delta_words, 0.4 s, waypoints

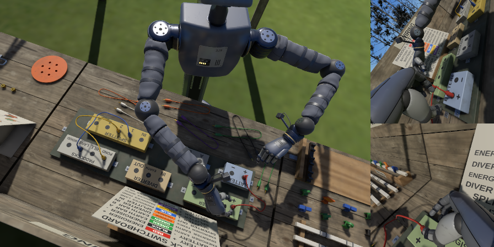R 264 940 85, 70 72 4, 1 5 -100, 16, tips 15 25 125, 15 69 126, 6 43 74, -10 40 66, -22 39 59. L 420 918 272, -17 90 -41, 87 33 36, 16, tips 15 -25 125, 15 -69 125, 6 -43 74, -10 -41 66, -22 -39 59. Base. Camera 1081, 8 90 43, 100 -9 0

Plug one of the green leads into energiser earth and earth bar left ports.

R left 1 up 6 close 1t500500500i500500499m500500500r500500500l501500500 L right 17 down 18 near 23 tipnear 13 cw 20 tipright 9 close 1t500500500i500500500m500500500r500500500l500500500 B500500500
